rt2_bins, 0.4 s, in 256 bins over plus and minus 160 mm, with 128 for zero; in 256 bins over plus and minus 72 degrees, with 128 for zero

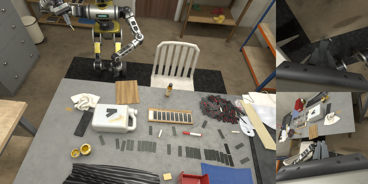R 462 -193 1134, 61 37 -70, 12 -91 -39, 1. L 497 125 628, 1 0 -100, -71 -71 -1, 23. Base. Camera 1599 234 1848, -59 6 -81, 4 100 4

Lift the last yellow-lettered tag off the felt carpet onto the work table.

0 128 128 128 128 128 128 254 102 127 204 128 128 90 224 128 128 128
